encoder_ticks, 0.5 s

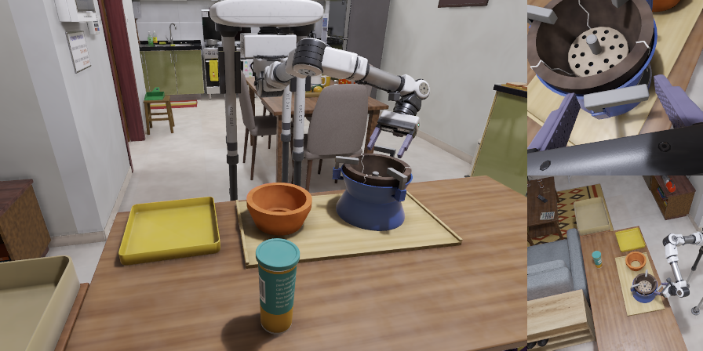R joints -5 113 -108 96 -96 111 143, 686 282 171, 48 -58 -66, -76 -65 1, 83. Torso joints 616. Camera 1551 -208 533, -89 12 -44, 14 99 0
1987,3332,817,3144,958,3310,3677,83,616

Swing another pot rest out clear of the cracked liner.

2081,3394,863,3222,942,3272,3590,86,615
